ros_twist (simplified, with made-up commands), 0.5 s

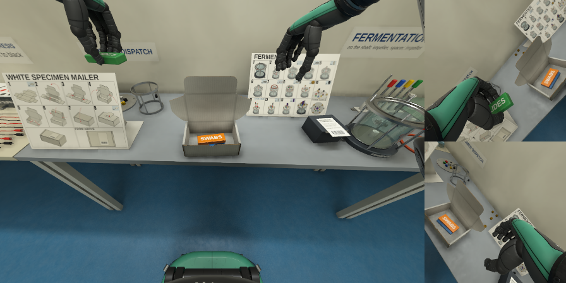R 523 -200 1154, -1 0 -100, 94 34 -1, 54, tips 15 12 124, 21 81 126, 4 81 125, -12 82 122, -28 84 109. L 499 236 1196, 3 7 -100, -97 25 -1, 27, tips 14 -23 124, 21 -65 125, 4 -66 125, -12 -65 122, -28 -62 109. Base. Head 0 40. Camera 138 0 1296, 68 0 -73, 0 -100 0

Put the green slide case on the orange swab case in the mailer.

right_twist: {linear: {x: 0.000, y: 0.000, z: 0.000}, angular: {x: 0.00, y: 0.00, z: 0.00}}
right_gripper: {position: 0.054}
right_thumb: {thumb_x: 0.000, thumb_y: 0.000, thumb_z: 0.000}
right_index: {index_x: 0.000, index_y: 0.000, index_z: 0.000}
right_middle: {middle_x: 0.000, middle_y: 0.000, middle_z: 0.000}
right_ring: {ring_x: 0.000, ring_y: 0.000, ring_z: 0.000}
right_little: {little_x: 0.000, little_y: 0.000, little_z: 0.000}
left_twist: {linear: {x: 0.033, y: -0.126, z: -0.137}, angular: {x: 0.00, y: 0.00, z: 0.18}}
left_gripper: {position: 0.012}
left_thumb: {thumb_x: 0.000, thumb_y: 0.000, thumb_z: 0.000}
left_index: {index_x: 0.000, index_y: 0.000, index_z: 0.000}
left_middle: {middle_x: 0.000, middle_y: 0.000, middle_z: 0.000}
left_ring: {ring_x: 0.000, ring_y: 0.000, ring_z: 0.000}
left_little: {little_x: 0.000, little_y: 0.000, little_z: 0.000}
cmd_vel: {linear: {x: 0.000, y: 0.000}, angular: {z: 0.000}}
head: {pan: 0.00, tilt: 0.00}
